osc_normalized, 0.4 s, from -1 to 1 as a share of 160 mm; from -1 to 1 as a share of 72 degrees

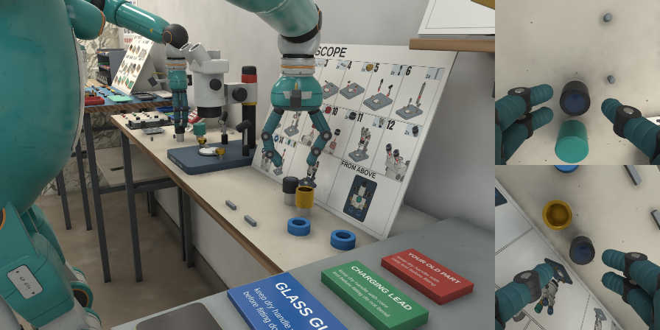R 449 -332 92, -1 -1 -100, -82 57 0, 44, tips 0 -31 145, 12 30 146, -12 30 147. L 425 216 63, -1 0 -100, 20 98 0, 43, tips 0 31 145, 12 -30 147, -12 -30 146. Base. Camera 34 -898 305, 46 83 -31, 87 -49 0

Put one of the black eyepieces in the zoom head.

[0.000, 0.000, 0.000, 0.000, 0.000, 0.000, 0.30, 0.000, 0.000, 0.000, 0.000, 0.000, 0.000, 0.000, 0.000, 0.000, 0.001, 0.000, -0.086, -0.001, 0.000, 0.002, 0.31, 0.000, 0.000, 0.000, 0.000, 0.000, 0.000, 0.000, 0.000, 0.000, 0.000, 0.000, 0.000]
